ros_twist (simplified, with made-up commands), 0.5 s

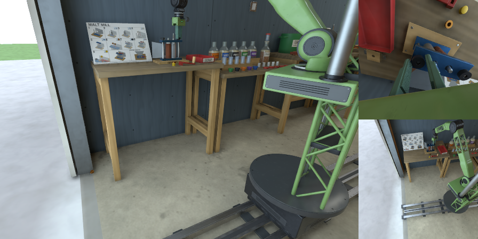R 946 7 964, 1 0 -100, -26 96 0, 33. Base. Camera -192 1126 1018, 65 -65 -40, -70 -71 1

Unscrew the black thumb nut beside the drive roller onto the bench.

twist: {linear: {x: 0.000, y: 0.000, z: 0.000}, angular: {x: 0.00, y: 0.00, z: -0.01}}
gripper: {position: 0.000}
cmd_vel: {linear: {x: 0.000, y: 0.000}, angular: {z: 0.000}}
